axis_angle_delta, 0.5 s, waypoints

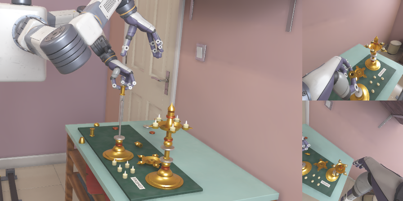R 392 -343 1294, 0 0 -100, 100 0 0, 96, tips 15 -12 123, 21 106 124, 4 106 125, -13 107 122, -28 104 102. L 439 -80 1102, -14 -42 -90, -94 34 0, 5, tips 18 -32 106, 19 -60 108, 7 -45 63, -10 -43 56, -22 -42 51. Base. Camera -83 -1474 1440, 41 88 -24, 91 -40 8

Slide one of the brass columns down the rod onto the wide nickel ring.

right position: 0.0 0.0 0.0
left position: -0.1 0.1 -12.1; rotation: -0.60 -0.80 0.01 2.2; gripper: 0.0; thumb: 0.1 -0.5 -0.2; index: 0.0 0.7 -0.4; middle: 0.0 0.0 0.0; ring: 0.0 0.0 0.0; little: 0.0 0.0 0.0
base: 0.0 0.0 0.0
